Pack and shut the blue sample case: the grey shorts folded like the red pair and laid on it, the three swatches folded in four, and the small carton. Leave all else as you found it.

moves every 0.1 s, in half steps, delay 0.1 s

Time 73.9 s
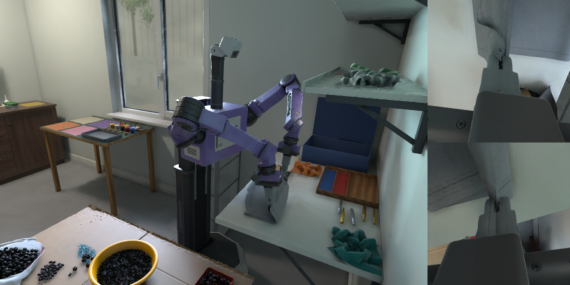C519 R561643472518598490585480451004e481548456 L587633529488599489418496557003e608541608

R473510514496500493500 L454516527496544499500e514518513
R474510511495500495500 L454518527495544497500e513518509
R474510511495500495500 L456520527495544497500
R477512513495500495500 L458524528493544498500
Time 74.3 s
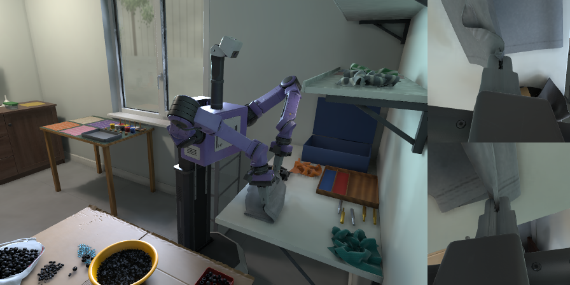C519 R556644475522597488584475452004e477547456 L579636533486598489436499577003e610543611

R477514513496500493500 L461526525494544500500
R478516510496500493500 L463528525493544498500
R480518510496500493500 L467530522493542498500
R482518509495500495500 L468532521493542498500
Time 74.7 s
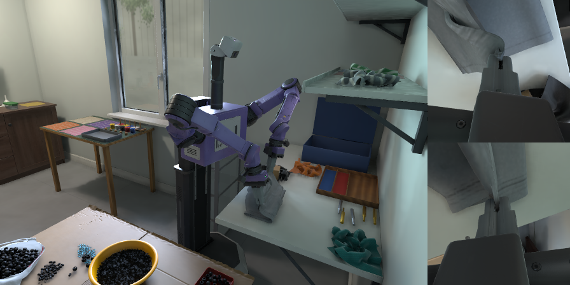C519 R552647477526596486583470452004e474547456 L572640538485598489459504591003e612546611

R482518509496502495500 L470532519493544498500
R484520509496502495500 L474534518493544498500
R485522506496500493500 L475536515493544498500e517528485
R487522506494500493500 L478536512493542498500e517532485
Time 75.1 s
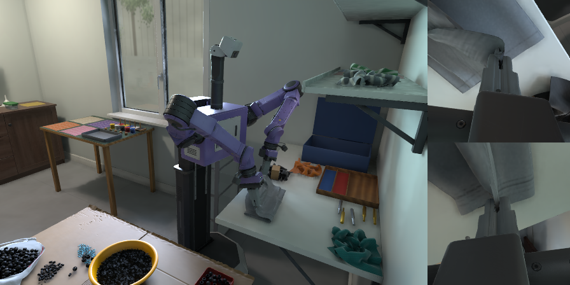C519 R549650479529594483581467453004e474547455 L567645541484598488484509598003e614549609

R489522505494500493500 L482538511493542498500
R491522505496500493500 L486538508491542498500
R491522505496500493500 L489540507491544498500
R493522504496500493500 L491540507491544496500
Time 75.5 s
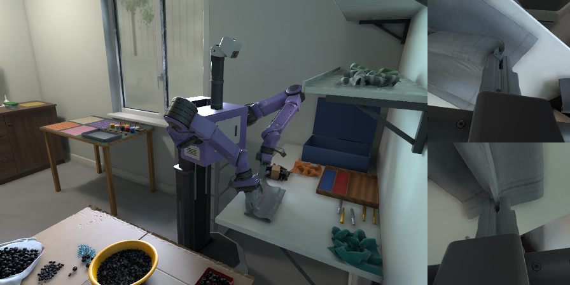C519 R546654480533592481580462454004e475549454 L563652543482598488511514598003e617555607

R496522501 L493538506493540496500
R499516502497500497500 L497526503495528497500
hold
L500504500
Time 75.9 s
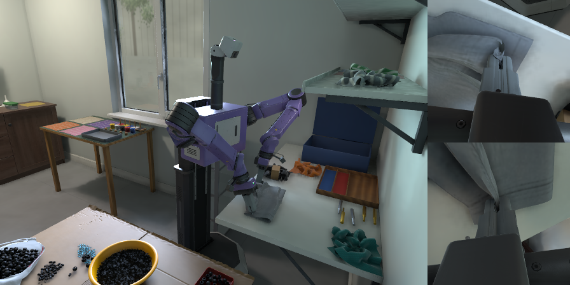C519 R546658480536591479579458454004e476553453 L562658544481597488534518592003e618559604

hold
hold
R494500502 L499502502
R490502503 L499502504
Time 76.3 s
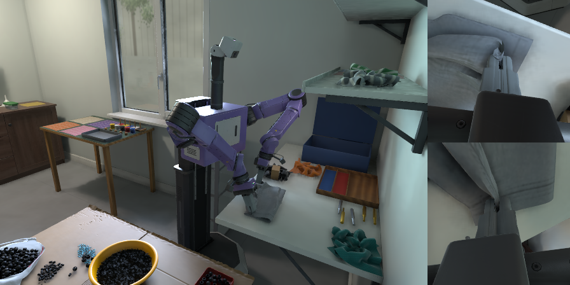C519 R545658481536591479579458455004e476553453 L562659543481597488536519592003e619560604

R490502503
hold
R498500501
hold
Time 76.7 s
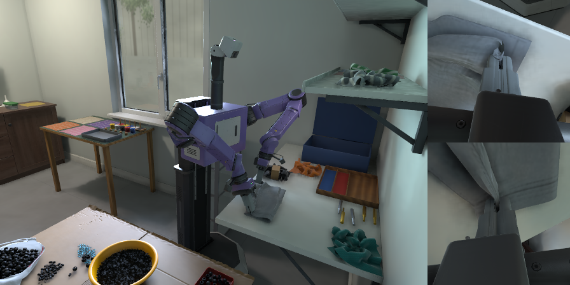C519 R544658481536591479579458455004e476553452 L562659544481597488536519592003e619560604

hold
R500488500500500500524 L504482499500500500526
R500486500 L504478499
R500488500
hold
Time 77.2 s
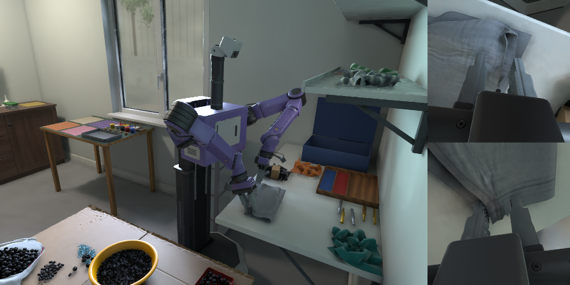C519 R544657481536591479579458455028e475552453 L562656544481597488536519592029e618559605

hold
hold
hold
hold
R497502503504500507513 L508486500508498492509
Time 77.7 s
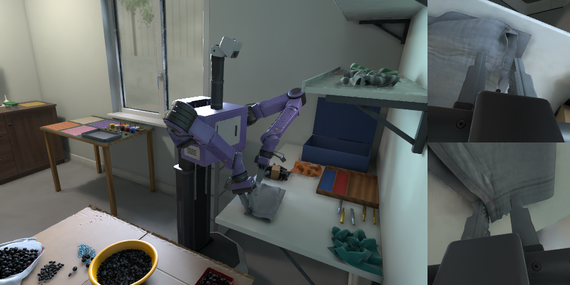C519 R544656481536591479579458455028e474552453 L562656544481597488536519592029e618558606

R493506504511500516507 L518472499517494485500e480460472
R489506505515500523500 L524460497523490477490e473450462
R489508505515500525494 L526458497523488477495e470448465
R489506505515500525500 L529452494516486481500
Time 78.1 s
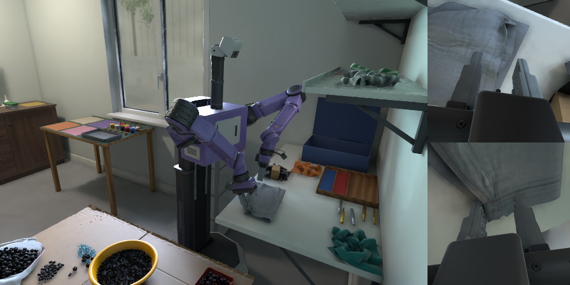C519 R543657482529594483581466453035e476550454 L565652544488599495534509594034e615553602

R489506507515500523500e513500503 L535446490507482488505
R484504511515500523500e506504498 L538440487502478491500
R481502514515500523500e506506498 L540442487498476492500
R477500515515500525500e508506498 L541450484498474494500
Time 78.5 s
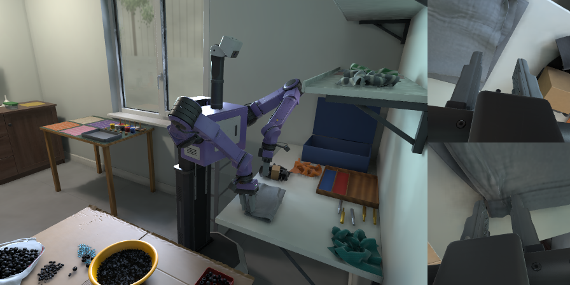C519 R541658483515598492585483451029e478549455 L570643542497600501524500597038e611546603

R477496513515500523504e506504500 L544462480499470498504
R483476505509500516500e490496501 L546470479500468500500
R493452496505500509505e471486506 L548474478500466500500
R499432490e457478508 L546472479500466500500
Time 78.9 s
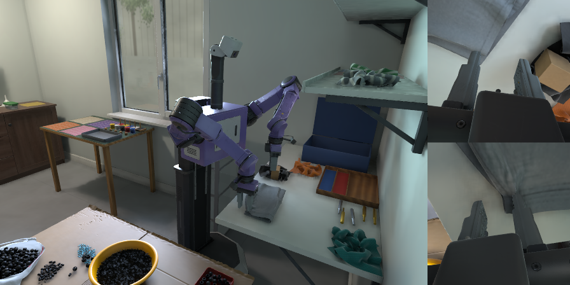C519 R537657485501600500587499450033e479549455 L578635539499600500507500600042e609543607

R503426487500500500505e455478510 L546470479500466500503
R514422475e461480511 L546470479502466499500
R525420464500500500504e470484510 L546472479499466498500
R535418455e480486512 L546474479499466498500
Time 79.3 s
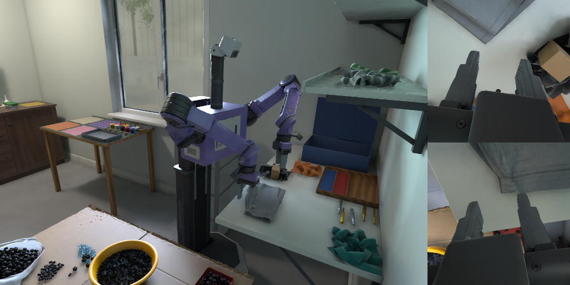C519 R537646483501600500586500450043e471545456 L585631536499600500489500599045e608541609

R536422457e489486511 L544474480500468500500
R525446470e496490507 L531482485500478500500
R513472486e499494504 L515490494500490500503
hold
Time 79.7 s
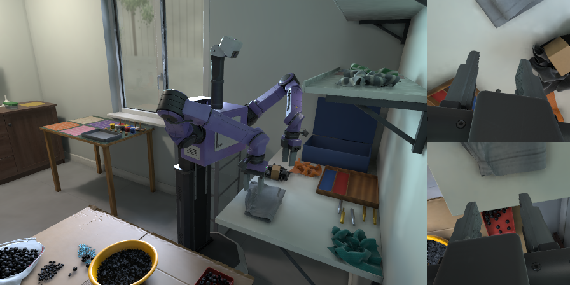C519 R543631475500600500587500450047e468543458 L594626532499600500467500594045e607540609

R500500500
L500500500
hold
hold
R492496488509500495505 L489504489500486500500
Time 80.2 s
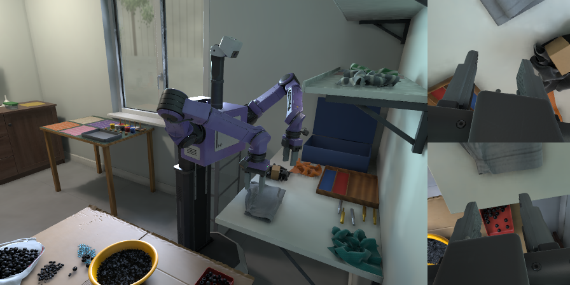C519 R544630475500600500587500450047e468543458 L595625532499600500466500594048e607540609

R487492477518500489510 L477506477500472500500
R482490466525500485500 L468508467502460499500
R479490462526500482504 L467508463502460499500
R479488462527500484500 L468510465500460500500
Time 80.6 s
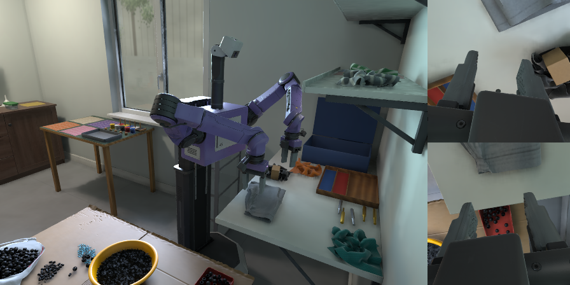C519 R542629472505600509587500450057e460548455 L592626529500600500454500589048e605537604

R482486466527500484505 L471510469498460501500
R483486467527500484500 L471510471498458501500
R480486466527500484505 L471508469500458500500e473486456
R480486464527500484500 L470508467500460500500
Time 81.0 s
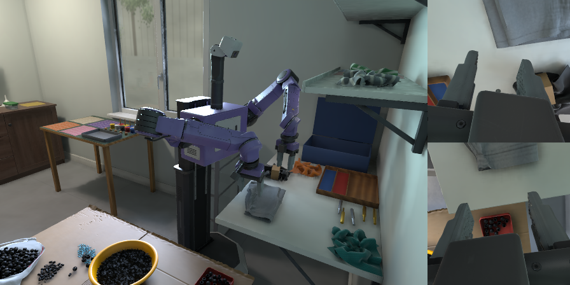C519 R539627466514596523587500450066e448558453 L587628524500600500436500577048e600533596

R480486464527500484504 L468508465500460500500
R482486466527500484500 L468510467500460500500
R480484466527500484505 L471510469500460500500
R480484464527500484500 L471510469498460501500
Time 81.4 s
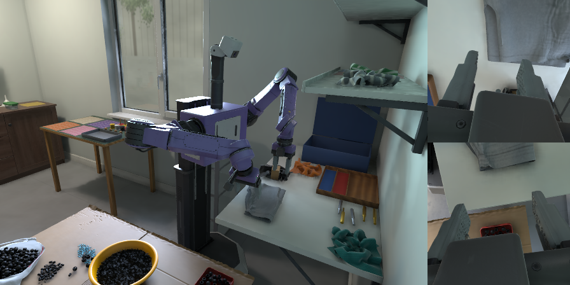C519 R535625459524588541587500450075e440567452 L581630517500600500417500556048e594531587

R480484464527500484505 L471508469498460501500
R482484464527500484500 L468508467498460501500
R482484464525500485505 L470508467500458500500
R480484464525500487500 L470510467500460500500
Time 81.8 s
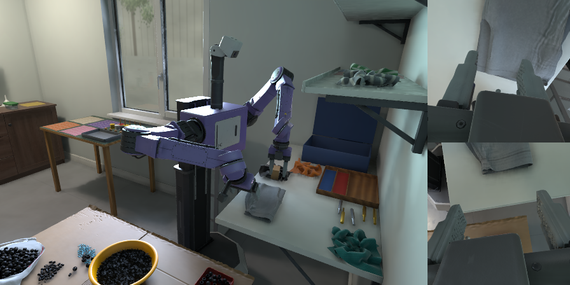C519 R532622452532577554586500450085e436572453 L575631511500600500406500533048e587530580

R480482464527500484504 L470510467500460500500
R480482464527500484500 L470512467500460500500e465504462
R482484466525500485500 L470514467499460498500e464508460
R487488477516500491500 L470518465501460498500
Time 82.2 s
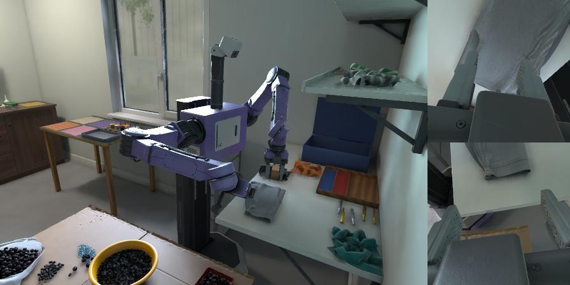C519 R528619446539564566586500450094e435575453 L570633505500600500400500509048e580530573

R494494487509500495500 L470520465501460498500
L471518464501458498500
L474516468499462498500
R501500502 L482512478499474498500e496518476
